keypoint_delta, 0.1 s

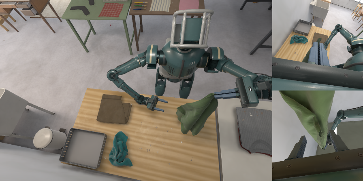R 98 969 331, 84 -34 -41, 43 -2 90, 61. L 281 562 230, -91 42 7, 8 0 100, 3. Base. Camera 2035, -10 90 43, 99 11 0

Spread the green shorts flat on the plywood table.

R512509496502495505498495507 L500500501500499495501499504
